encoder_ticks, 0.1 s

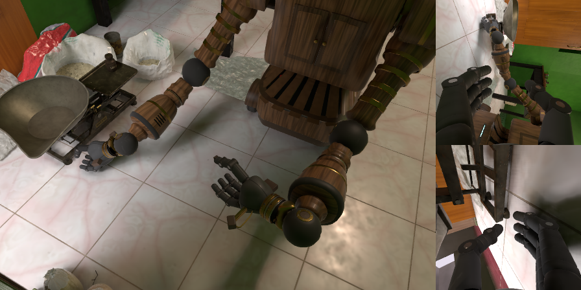R joints 21 21 53 -37 -58 -96, 591 -634 41, 24 -79 -56, -16 54 -83, 18, tips 0 -19 145, 23 17 147, 0 17 147, -23 18 147. L joints 41 -11 62 72 -106 101, 586 -85 331, -32 -92 -22, -7 -21 98, 59, tips 0 39 145, 23 -38 146, 0 -37 147, -23 -38 146. Torso joints 68. Camera 986 84 967, -58 -26 -77, -46 89 4
2290,2289,2654,1624,1384,961,18,0,-19,145,23,17,147,0,17,147,-23,18,147,2509,1919,2758,2862,844,3195,59,0,39,145,23,-38,146,0,-37,147,-23,-38,146,68

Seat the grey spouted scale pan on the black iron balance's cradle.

2207,2286,2821,1694,1327,883,48,0,-34,145,23,33,146,0,33,146,-23,32,147,2509,1919,2758,2861,844,3195,60,0,39,145,23,-38,146,0,-38,147,-23,-38,146,68
